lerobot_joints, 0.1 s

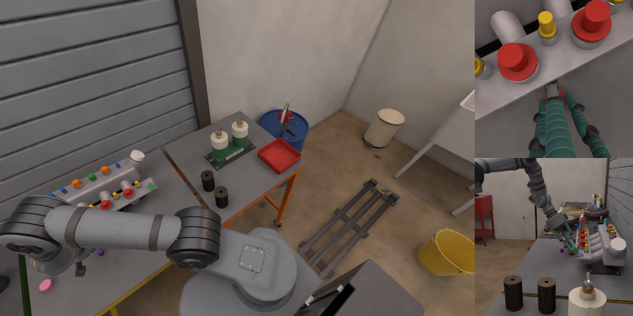R joints -35 -17 69 91 107 -37 -56, 590 362 880, 56 -14 -82, 18 -94 28, 41. Torso joints 881. Base. Camera 1 121 1712, 52 -40 -76, -61 -79 0
{"j1.pos": -35.5, "j2.pos": -17.3, "j3.pos": 68.9, "j4.pos": 91.4, "j5.pos": 106.7, "j6.pos": -37.3, "j7.pos": -55.8, "grip.pos": 32, "t1.pos": 881.0, "forward.pos": 0.0, "left.pos": 0.0, "turn_left.pos": 0.0}

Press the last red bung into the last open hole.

{"j1.pos": -35.4, "j2.pos": -17.4, "j3.pos": 68.8, "j4.pos": 91.5, "j5.pos": 106.6, "j6.pos": -37.3, "j7.pos": -55.8, "grip.pos": 0, "t1.pos": 881.0, "forward.pos": 0.0, "left.pos": 0.0, "turn_left.pos": 0.0}
